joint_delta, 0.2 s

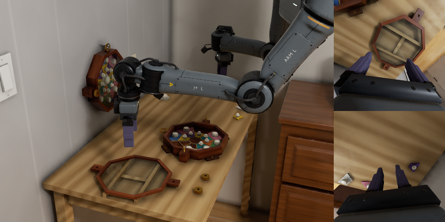R joints -6 8 45 93 66 -101 60, 200 -589 80, 0 1 -100, 16 -99 -1, 35. L joints 24 -6 -13 74 0 -99 15, 556 109 138, 0 0 -100, 0 100 0, 94. Torso joints 633. Base. Camera 423 1199 719, 2 -91 -42, -100 -2 0

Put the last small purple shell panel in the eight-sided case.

R568545577392526539573500 L500500500500500499500500 B500500500
